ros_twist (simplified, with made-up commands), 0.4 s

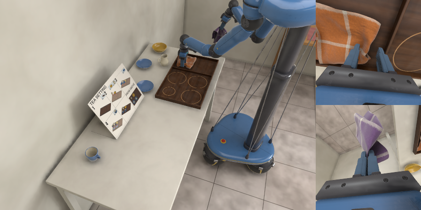R 525 -313 203, 28 2 -96, -11 99 -2, 7. L 587 114 42, 0 0 -100, -36 93 0, 44. Base. Camera -421 1498 1306, 48 -51 -72, -74 -67 -2

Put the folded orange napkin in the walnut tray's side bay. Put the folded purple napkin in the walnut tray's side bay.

right_twist: {linear: {x: -0.019, y: 0.174, z: -0.010}, angular: {x: 0.00, y: 0.00, z: 0.18}}
right_gripper: {position: 0.005}
left_twist: {linear: {x: 0.000, y: 0.104, z: 0.084}, angular: {x: 0.00, y: 0.00, z: 0.00}}
left_gripper: {position: 0.044}
cmd_vel: {linear: {x: 0.000, y: 0.000}, angular: {z: 0.000}}
